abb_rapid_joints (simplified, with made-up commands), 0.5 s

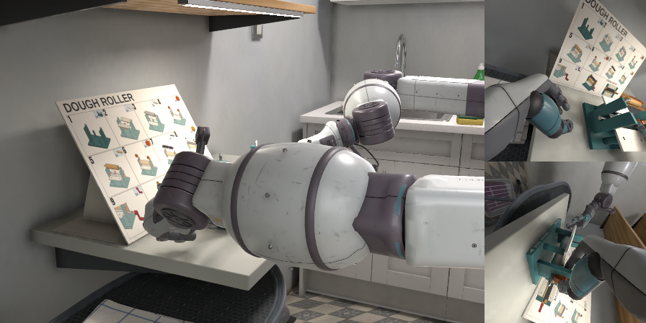R joints 128 24 -95 128 15 -67 11, 683 174 965, 93 -3 -36, 3 100 0, 8, tips 22 38 153, 23 79 154, 9 55 79. L joints 114 88 -82 96 134 -49 24, 697 469 923, -6 -86 -51, -95 -10 28, 24, tips 22 -36 153, 30 -80 155, 6 -80 155. Torso joints 282. Base. Camera 235 1229 1249, 43 -87 -23, -90 -44 0
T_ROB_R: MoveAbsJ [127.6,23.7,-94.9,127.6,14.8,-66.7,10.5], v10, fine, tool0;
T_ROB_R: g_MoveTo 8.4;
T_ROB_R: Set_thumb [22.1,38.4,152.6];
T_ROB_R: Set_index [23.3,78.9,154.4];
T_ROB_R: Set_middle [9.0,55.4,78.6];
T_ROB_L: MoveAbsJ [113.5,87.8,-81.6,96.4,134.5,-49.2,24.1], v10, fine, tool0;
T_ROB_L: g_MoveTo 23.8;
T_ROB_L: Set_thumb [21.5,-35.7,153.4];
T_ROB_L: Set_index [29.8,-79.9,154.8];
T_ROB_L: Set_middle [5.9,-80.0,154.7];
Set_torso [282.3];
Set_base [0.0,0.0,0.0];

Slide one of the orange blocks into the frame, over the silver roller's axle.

T_ROB_R: MoveAbsJ [127.7,23.7,-94.9,127.6,14.8,-66.7,10.5], v10, fine, tool0;
T_ROB_R: g_MoveTo 13.0;
T_ROB_R: Set_thumb [21.9,33.8,152.9];
T_ROB_R: Set_index [22.6,83.2,154.5];
T_ROB_R: Set_middle [9.0,55.4,78.5];
T_ROB_L: g_MoveTo 23.9;
T_ROB_L: Set_thumb [21.7,-35.7,153.5];
T_ROB_L: Set_index [29.8,-80.2,154.9];
T_ROB_L: Set_middle [5.9,-79.7,154.4];
Set_base [0.1,0.1,0.0];
